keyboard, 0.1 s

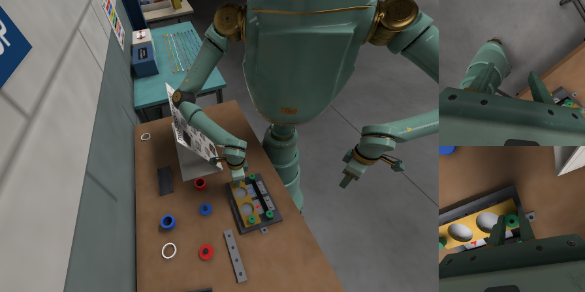R -1 749 446, 0 100 0, -14 0 99, 24. L 393 664 383, 0 100 1, -72 0 -69, 66. Base. Camera 806, -7 76 65, 100 10 0

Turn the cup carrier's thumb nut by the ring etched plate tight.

R> z13
